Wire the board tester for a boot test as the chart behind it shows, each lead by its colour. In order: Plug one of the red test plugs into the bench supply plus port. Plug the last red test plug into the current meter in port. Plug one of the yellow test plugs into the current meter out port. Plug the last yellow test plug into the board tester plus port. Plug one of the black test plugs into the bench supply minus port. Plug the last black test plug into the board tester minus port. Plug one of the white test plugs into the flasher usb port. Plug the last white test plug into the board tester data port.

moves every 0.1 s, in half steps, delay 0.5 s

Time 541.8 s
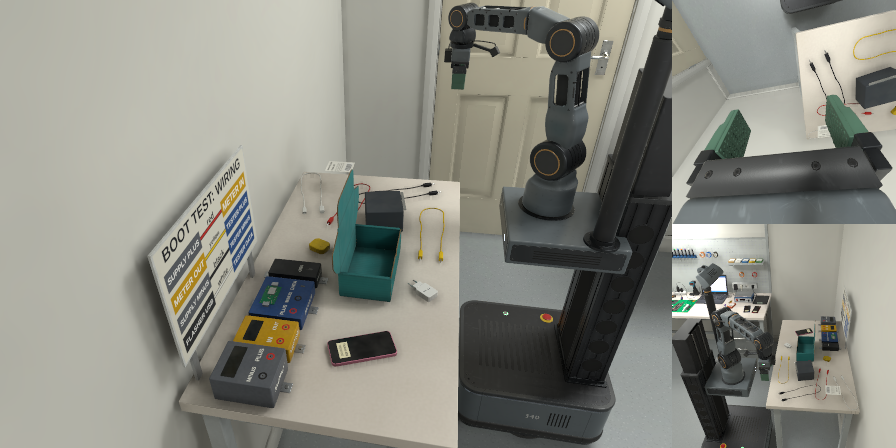C534 R589636638500600501479501402094e642588571

hold
B500500502
B500500507
B500500515
B500500523
B500500530
B500500537
R498500499 B500500543
B500500549
B500500554
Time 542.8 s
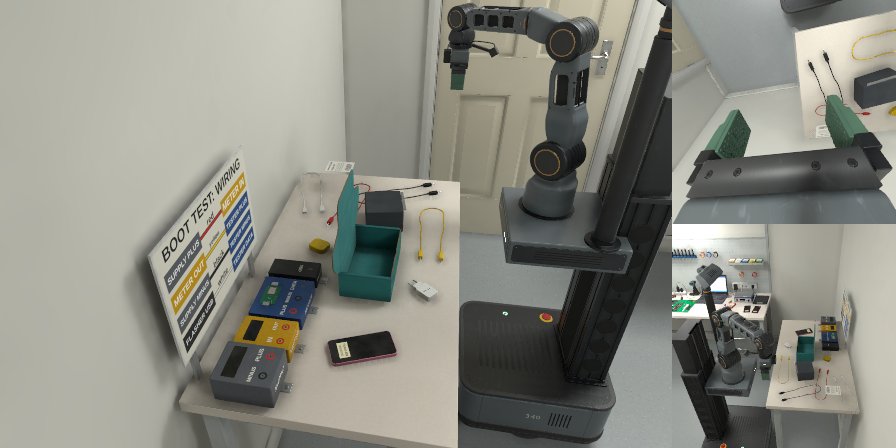C534 R587636636500600501482501402094e642588571

R501500498 B500500559
B500500565
B500500570
B500500573
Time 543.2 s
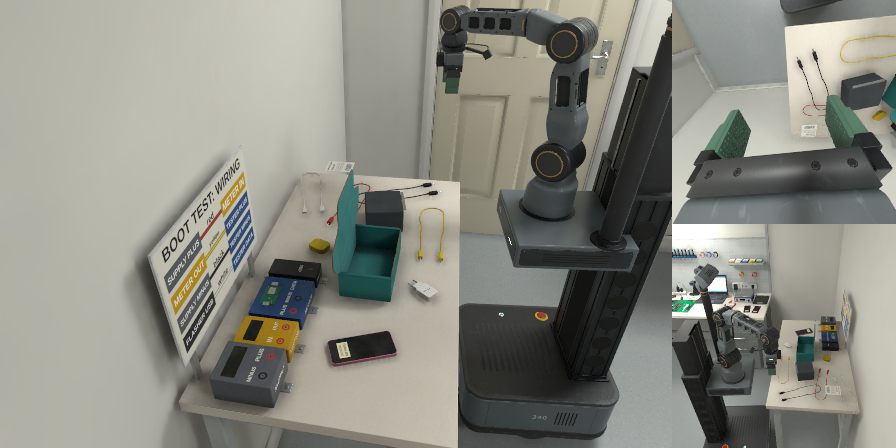C534 R578637627500600501493501400094e640588568

B500500577
B500500580
B500500583
B500500583
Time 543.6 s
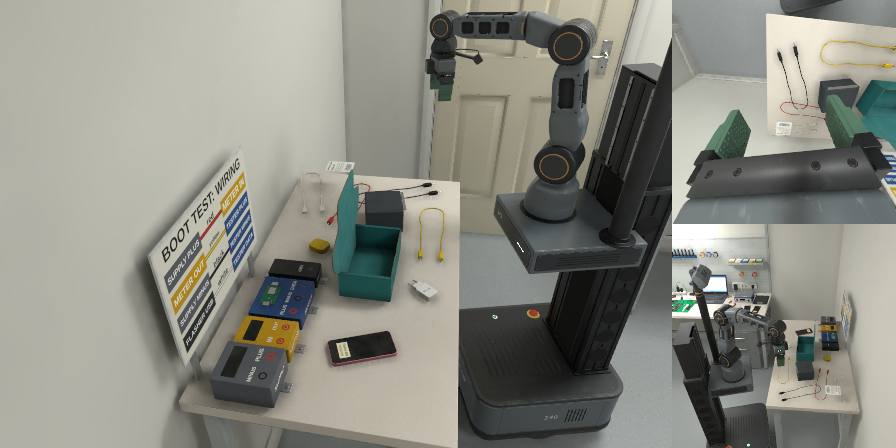C534 R568637610500600501512501401094e640588564

B500500584
B500500585
B500500585
B500500583
